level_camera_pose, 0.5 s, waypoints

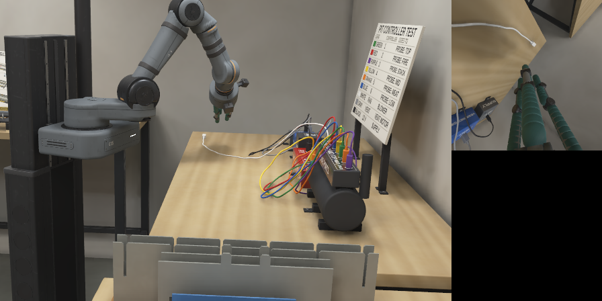R -3 372 2078, -3 63 77, -98 -19 11, 28. Base. Camera 1347, 1 23 97, 100 -3 0
R499593769497563577402481511028 B500500500

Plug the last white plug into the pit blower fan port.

R482606788503550587414457528028
